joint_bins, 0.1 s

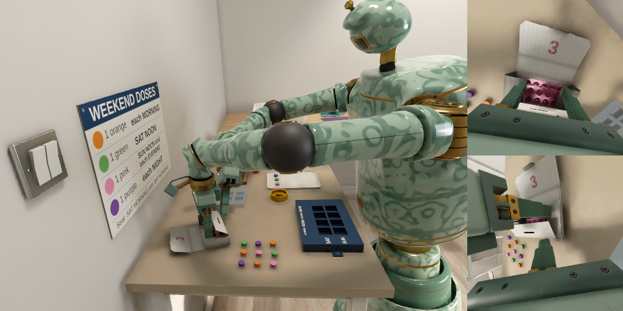R joints 93 13 -93 76 -96 56 18, 569 90 844, 5 61 -79, 41 -73 -54, 0. L joints 107 23 -109 73 122 -86 -85, 614 148 834, 4 -1 -100, 36 -93 3, 70. Torso joints 228. Base. Camera 434 831 1283, 12 -93 -34, -99 -10 -8

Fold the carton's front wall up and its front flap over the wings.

129 128 128 130 128 128 129 0 128 128 128 128 128 128 128 162 128 128 128 128
